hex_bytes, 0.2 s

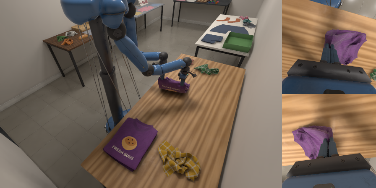R 337 821 991, 1 100 1, -52 1 -85, 8. L 171 820 1087, 2 100 -1, 52 0 85, 5. Base. Camera 1798, -3 68 73, 100 4 0

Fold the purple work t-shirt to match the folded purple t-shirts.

85485C6D281F804898EF279F82E6D880778A899FFF800800800
